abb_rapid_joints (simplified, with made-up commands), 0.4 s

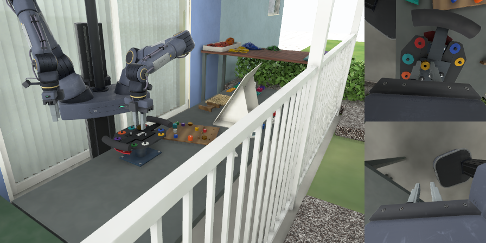R joints -13 12 -22 130 -25 38 118, 321 -261 158, 0 0 -100, -96 28 0, 27. L joints 12 64 53 90 -69 75 -172, 492 41 123, -1 -1 -100, 83 56 -1, 23. Torso joints 537. Base. Camera 1523 -305 597, -81 43 -39, 47 88 0
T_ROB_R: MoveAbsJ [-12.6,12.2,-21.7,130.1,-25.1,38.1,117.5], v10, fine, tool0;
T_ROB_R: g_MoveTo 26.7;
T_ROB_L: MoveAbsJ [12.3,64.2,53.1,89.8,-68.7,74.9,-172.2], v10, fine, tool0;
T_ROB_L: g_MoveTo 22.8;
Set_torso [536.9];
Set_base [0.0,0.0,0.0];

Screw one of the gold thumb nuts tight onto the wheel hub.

T_ROB_R: MoveAbsJ [-12.6,12.2,-21.7,130.0,-25.1,38.3,117.5], v10, fine, tool0;
T_ROB_L: MoveAbsJ [9.4,61.2,47.9,89.8,-64.8,71.4,-135.3], v60, fine, tool0;
T_ROB_L: g_MoveTo 37.8;
